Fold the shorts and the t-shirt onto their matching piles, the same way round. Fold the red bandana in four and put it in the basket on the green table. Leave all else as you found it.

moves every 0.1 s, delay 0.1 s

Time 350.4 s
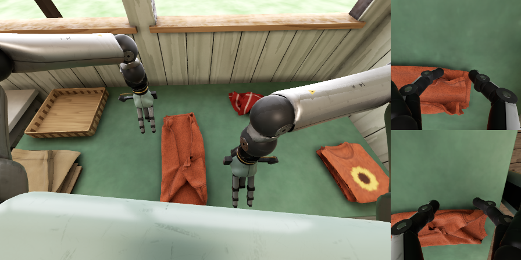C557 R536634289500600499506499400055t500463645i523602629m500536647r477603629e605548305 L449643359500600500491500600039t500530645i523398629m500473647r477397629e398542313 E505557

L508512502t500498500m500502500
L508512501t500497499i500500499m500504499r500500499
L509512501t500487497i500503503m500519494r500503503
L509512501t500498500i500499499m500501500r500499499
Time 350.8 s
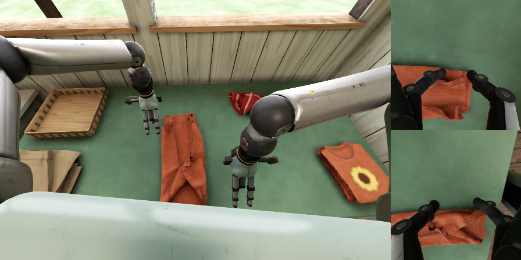C557 R536634289500600499506499400055t500463645i523602629m500536647r477603629e605548305 L452649360499600500491500600031t500527644i523399631m500478646r477399631e402545315 E505557

L508511501500499500500t500496499i500498498m500505499r500498498
L508512501t500503502i500497497m500491504
L508514501m500494502
L508514500r500499499
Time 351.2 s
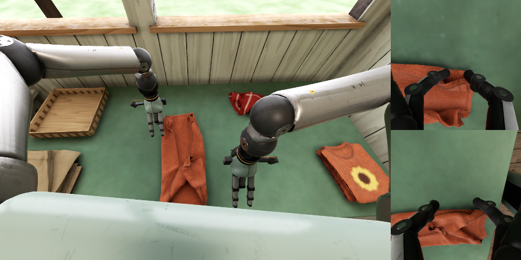C557 R536634289500600499506499400055t500463645i523602629m500536647r477603629e605548305 L456654361499600500490500600024t500523644i523398630m500481646r477398630e406549318 E505557

L509512500
L509508501
L511504500
L513501500
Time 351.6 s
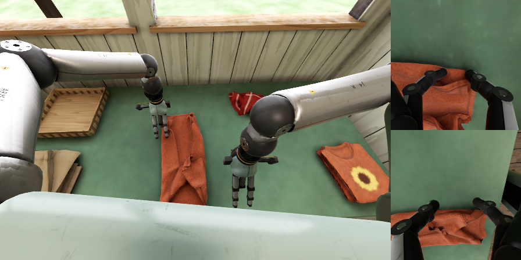C557 R536634289500600499506499400055t500463645i523602629m500536647r477603629e605548305 L460659362499600499491500600029t500524645i523397629m500477647r477397629e410552319 E505557

L515499501
L516499501
L517499501
L516500500
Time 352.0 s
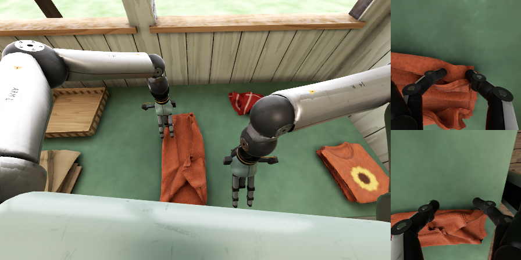C557 R536634289500600499506499400055t500463645i523602629m500536647r477603629e605548305 L466660363499600500491500600029t500524645i523397629m500477647r477397629e415553321 E505557

L516500500
L516499500
L517499499
L517499499e517498504
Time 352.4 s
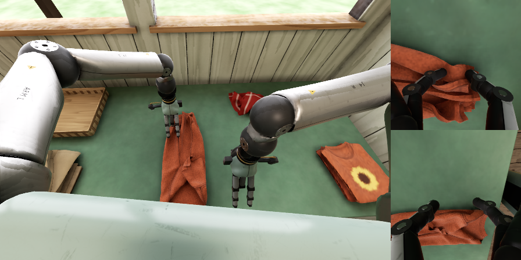C557 R536634289500600499506499400055t500463645i523602629m500536647r477603629e605548305 L473660363499600500491500600029t500524645i523397629m500477647r477397629e421554323 E505557

L515499500e516499504
L513498501
L511496500
L509493499
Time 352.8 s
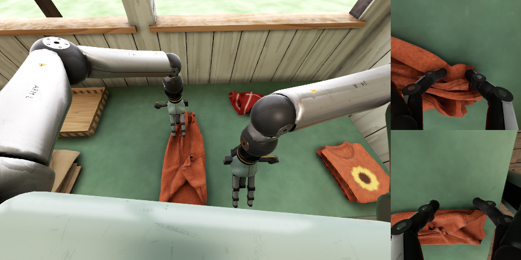C557 R536634289500600499506499400055t500463645i523602629m500536647r477603629e604548305 L480659364499600500491500600029t500524645i523397629m500477647r477397629e427553324 E505557

L507487500
L506482500
L506481501
L507484501
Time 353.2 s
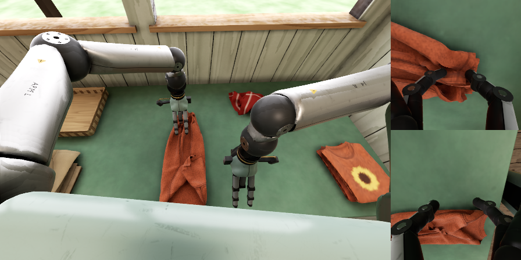C557 R536634289500600499506499400055t500463645i523602629m500536647r477603629e605548305 L483654364500600500490500600029t500524645i523397629m500477647r477397629e429551325 E505557

L508490501
L511495501
L513498501
L515498501
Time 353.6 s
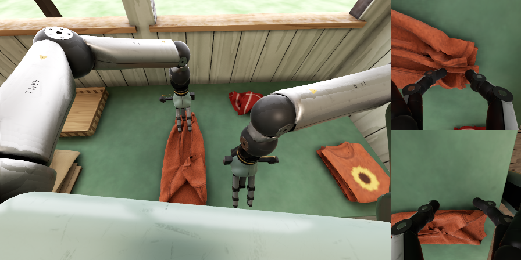C557 R536634289500600499506499400055t500463645i523602629m500536647r477603629e605548305 L487650365500600500491500600029t500524645i523397629m500477647r477397629e432548325 E505557

L517498501
L517499501
L518499502
L518498502
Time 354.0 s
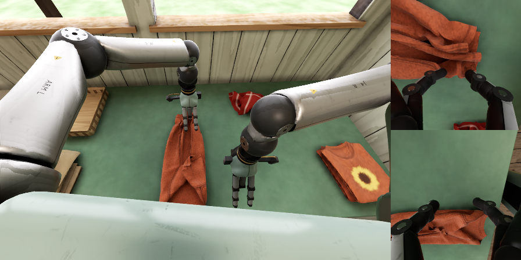C557 R536634289500600499506499400055t500463645i523602629m500536647r477603629e604548305 L494649366499600500490500600029t500524645i523397629m500477647r477397629e439549326 E505557

L516498501
L513499501
L510500501
L508502501
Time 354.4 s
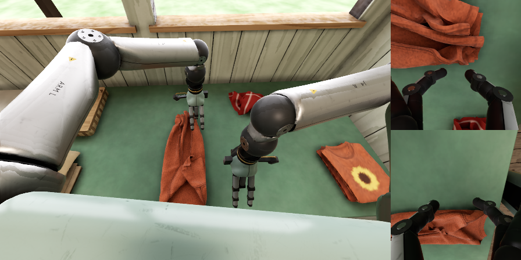C557 R536634289500600499506499400055t500463645i523602629m500536647r477603629e604548305 L501649367499600500490500600029t500524645i523397629m500477647r477397629e446550326 E505557

L506507500
L505511500
L503513500
L502513500
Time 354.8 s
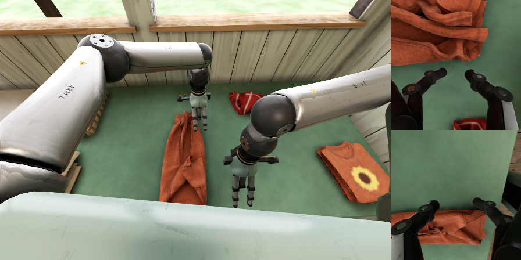C557 R536634289500600499506499400055t500463645i523602629m500536647r477603629e604548305 L504653368499600500491500600029t500524645i523397629m500477647r477397629e450552326 E505557

L501510499
L500506499
L499502499
L499500499
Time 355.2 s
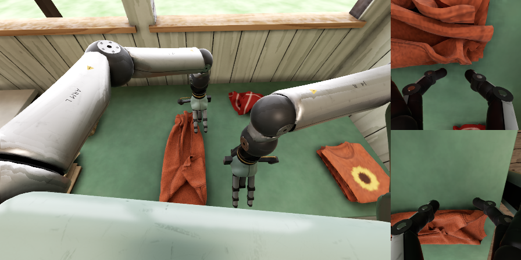C557 R536634289500600499506499400055t500463645i523602629m500536647r477603629e604548305 L505657368499600500491500600029t500524645i523397629m500477647r477397629e452555325 E505557

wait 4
L498499499
hold
hold
hold
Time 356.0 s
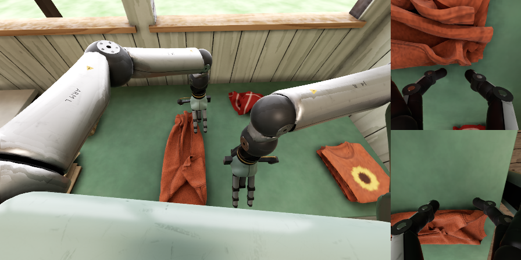C557 R536634289500600499506499400055t500463645i523602629m500536647r477603629e604548305 L504657368499600500491500600029t500524645i523397629m500477647r477397629e452555325 E505557

L497499499
L493499498
L490500498
L488500498
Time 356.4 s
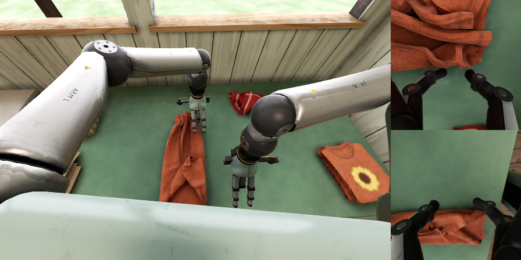C557 R536634289500600499506499400055t500463645i523602629m500536647r477603629e604548305 L503657368499600500491500600029t500524645i523397629m500477647r477397629e450555326 E505557

L485501498
L484500498500500499500
L483501498
L484501498
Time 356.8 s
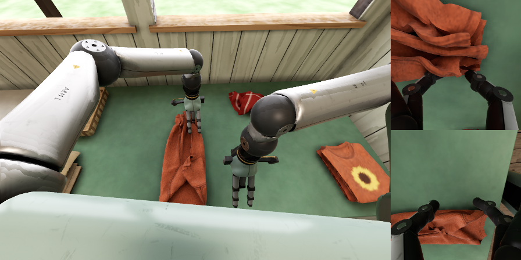C557 R536634289500600499506499400055t500463645i523602629m500536647r477603629e604548305 L497658367500600500491500600029t500524645i523397629m500477647r477397629e444555326 E505557

L484501498
L484500498e489496499
L483500498
L484500498
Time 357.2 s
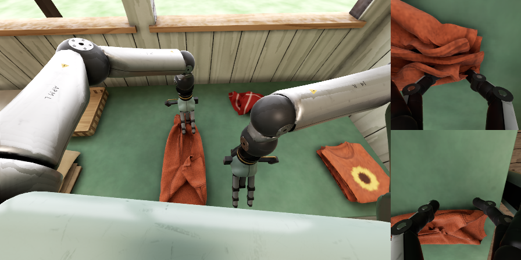C557 R536634289500600499506499400055t500463645i523602629m500536647r477603629e604548305 L490659367500600500491500600029t500524645i523397629m500477647r477397629e438554326 E505557

L483501498
L483500498
L483500498
L485500498
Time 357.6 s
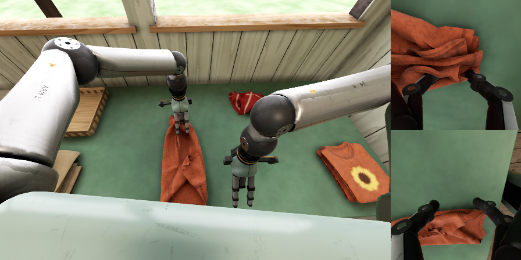C557 R536634289500600499506499400055t500463645i523602629m500536647r477603629e605548305 L483659367500600500491500600029t500524645i523397629m500477647r477397629e432553325 E505557

L486498498t500501500
L488496498
L490491498
L491486497
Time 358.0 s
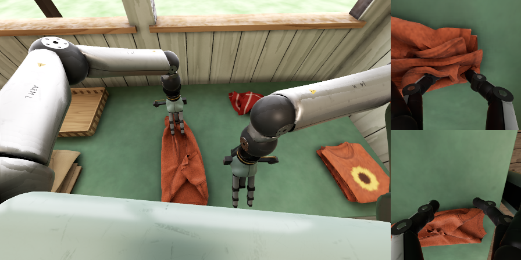C557 R536634289500600499506499400055t500463645i523602629m500536647r477603629e605548305 L477658366500600500491500600030t500525645i523397629m500477647r477397629e426553324 E505557

L492484496
L492484496
L491486496
L491489495
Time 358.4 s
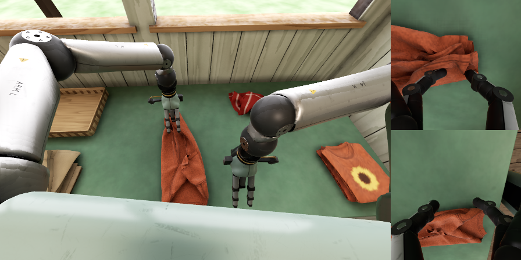C557 R536634289500600499506499400055t500463645i523602629m500536647r477603629e605548305 L474652365500600500491500600030t500525645i523397629m500477647r477397629e421549323 E505557

L490491495
L490491495
L489490494
L489491494
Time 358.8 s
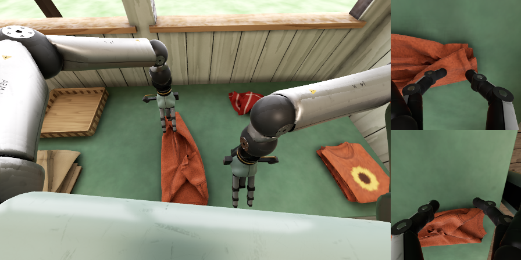C557 R536634289500600499506499400055t500463645i523602629m500536647r477603629e605548305 L470648364500600500490500600030t500525645i523397629m500477647r477397629e417547322 E505557

L489491493
L488491493
L488492492
L489493492
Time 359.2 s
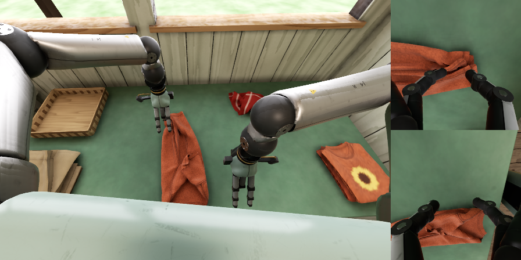C557 R536634289500600499506499400055t500463645i523602629m500536647r477603629e605548305 L465645361500600500490500600030t500525645i523397629m500477647r477397629e411544319 E505557

L488493491
L488493491
L487493490
L487494490e488492493
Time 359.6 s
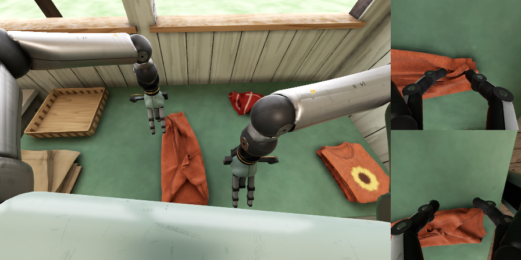C557 R536634289500600499506499400055t500463645i523602629m500536647r477603629e605548305 L460642358500600500491500600030t500525645i523397629m500477647r477397629e405543317 E505557

L487495489e490489493
L486495489e491489493
L486496489e488493492
L486497489e488496492
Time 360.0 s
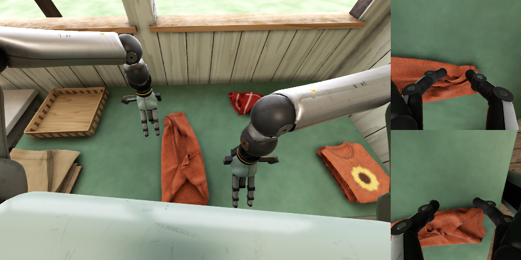C557 R536634289500600499506499400055t500463645i523602629m500536647r477603629e605548305 L453639353500600500490500600030t500525645i523397629m500477647r477397629e399539313 E505557

L487498489
L490498491
L492498493
L495499494
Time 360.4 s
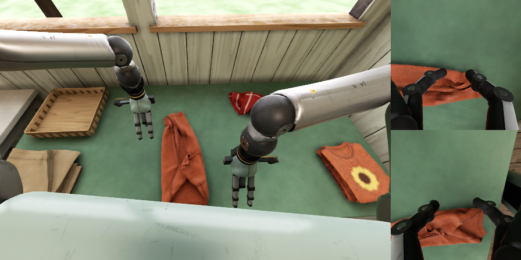C557 R536634289500600499506499400055t500463645i523602629m500536647r477603629e605548305 L448639349501600500491500600030t500525645i523397629m500477647r477397629e394537309 E505557

hold
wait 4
L501499499
hold
hold
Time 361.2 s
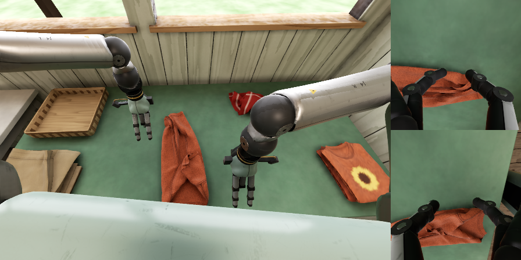C557 R536634289500600499506499400055t500463645i523602629m500536647r477603629e605548305 L447639348500600500491500600030t500525645i523397629m500477647r477397629e393538308 E505557

hold
Lt500502501i500501501m500497501r500501501
Lt500514504i500508507m500485504r500508507
Lt500529505i500518513m500467504r500518513
Lt500543501i500523515m500460501r500523515
Lt500540496i500520511m500463496r500519511
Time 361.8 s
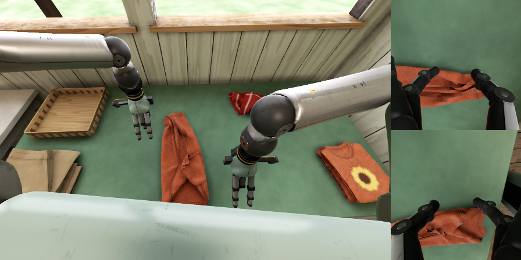C557 R536634289500600499506499400055t500463645i523602629m500536647r477603629e605548305 L447639348500600500491500600066t500541650i523408637m500457651r477408637e393538308 E505557

Li500514507r500514507
Lt500515495m500488496r500508503
hold
hold
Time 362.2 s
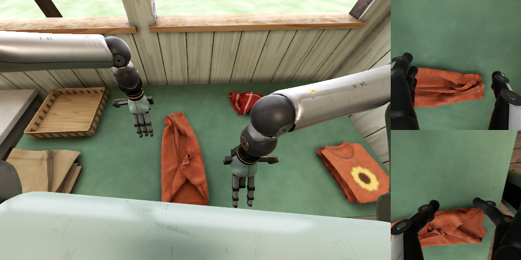C557 R536634289500600499506499400055t500463645i523602629m500536647r477603629e605548305 L447639348500600500491500600126t500572646i523424646m500428647r477424646e393538308 E505557

L503499500501503500500t500500499i500502500m500502500r500502500
L506498502501507500500t500496500i500506500m500506500r500505500
L509498503500510500500t500492500i500509500m500509500r500508500
L512498505500513500500t500490500i500510500m500510500r500510500
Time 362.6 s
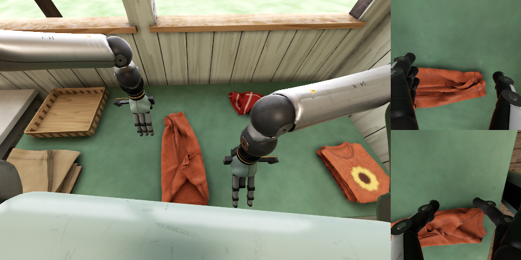C557 R536634289500600499506499400055t500463645i523602629m500536647r477603629e605548305 L449639349500600500497500600123t500572645i523430647m500431647r477430647e394537309 E505557

L514498506500516500500t500489500i500510500m500510500r500510500
L514497507500517500500t500491500i500510500m500511500r500510500
L514497507501517500500t500493500i500511500m500511500r500511500
L513498507501517500500t500494500i500509500m500505500r500504500
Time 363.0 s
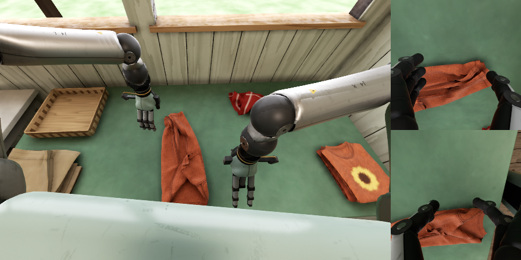C557 R536634289500600499506499400055t500463645i523602629m500536647r477603629e605548305 L455638352500600500521500598099t500561645i523442647m500444647r477442647e399536312 E505557

L512499507500517501500t500494500i500504500m500504500r500504500
L513499507500518500500t500497500i500499500m500501500r500500499
L513498508501518500500t500497501i500503500m500506500r500505500
L511498508501517500500t500502499i500500499m500501500r500501500e515495506
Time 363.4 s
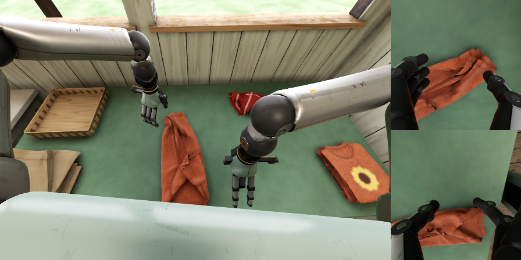C557 R536634289500600499506499400055t500463645i523602629m500536647r477603629e605548305 L460638356500600500547500588090t500556646i523447647m500448646r477447647e405535315 E505557

L511499508500517500500t500499499i500502499r500502500e516494506
L510499508500517500500t500498499m500500501r500501500
L510500508501518500500t500487500i500506500m500506500r500507500
L510501508501518500500t500498500i500500501m500499500r500501500
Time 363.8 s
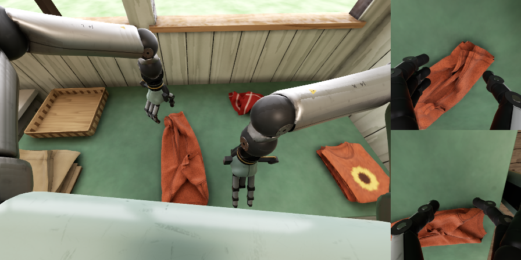C557 R536634289500600499506499400055t500463645i523602629m500536647r477603629e605548305 L465638360500600500568500573087t500555645i523449646m500450647r477449647e411533318 E505557

L509501508500518500500t500499500m500499500
L509502509500517500500i500498500
L509503509500517500500
L508504509500517500500
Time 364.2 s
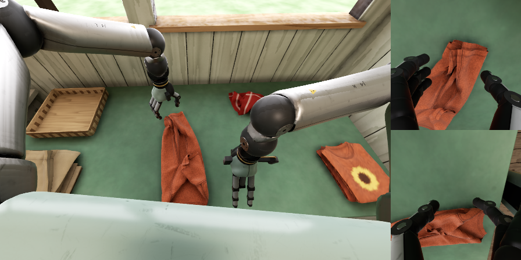C557 R536634289500600499506499400055t500463645i523602629m500536647r477603629e605548305 L468639364500600500583500555083t500551645i523450647m500450647r477451647e418533320 E505557

L508504510501518500500
L507505509501517499500
L506505508500515499500
L504504507500512500500
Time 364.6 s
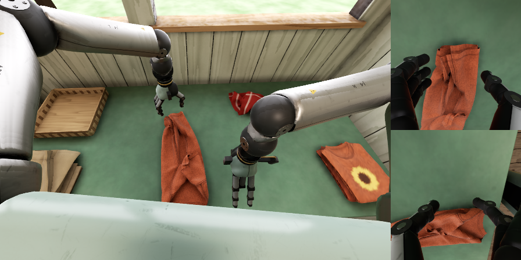C557 R536634289500600499506499400055t500463645i523602629m500536647r477603629e604548305 L472641369501600500596500529084t500552645i523450647m500450647r477450647e423533322 E505557

L504502505501509500500
L502501503501506500500
L501500501500503500500
L500500499500501500500
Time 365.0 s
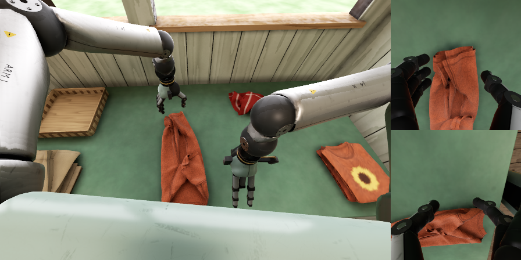C557 R536634289500600499506499400055t500463645i523602629m500536647r477603629e604548305 L473643371500600500599500517084t500552645i523450647m500450647r477450647e427534323 E505557

hold
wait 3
Lt500503500i500497500m500496500r500496500
Lt500517498i500483499m500483498r500483499
Lt500534491i500469494m500465492r500465492
